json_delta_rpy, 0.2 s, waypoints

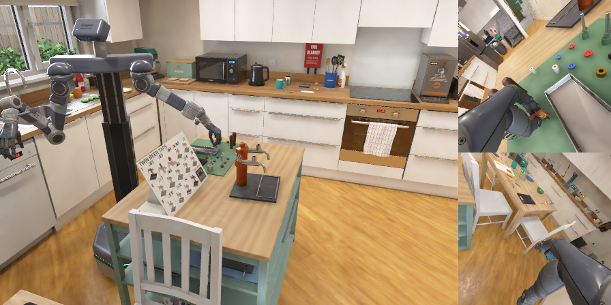R 330 -404 256, 0 0 -100, 100 0 0, 96, tips 15 -12 123, 21 106 124, 4 106 125, -13 107 122, -28 104 102. L -55 625 43, 0 0 -100, -51 -86 0, 2, tips 15 -37 124, 24 -54 126, 6 -55 125, -10 -40 64, -21 -39 57. Base. Camera 1889 331 877, -89 18 -42, 20 98 0

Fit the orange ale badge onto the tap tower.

{"right": {"position": {"x": 0.0, "y": -0.1, "z": -0.1}, "rotation": {"roll": 0.1, "pitch": 0.0, "yaw": 0.0}}, "left": {"position": {"x": -0.2, "y": -0.3, "z": 0.1}, "grip": 0.00, "thumb": {"thumb_x": 1.0, "thumb_y": -9.3, "thumb_z": -2.9}, "index": {"index_x": -1.5, "index_y": 6.1, "index_z": -2.1}, "middle": {"middle_x": -0.3, "middle_y": 3.7, "middle_z": -1.7}, "ring": {"ring_x": 0.0, "ring_y": -0.1, "ring_z": -2.3}, "little": {"little_x": 0.0, "little_y": 0.0, "little_z": -1.9}}}
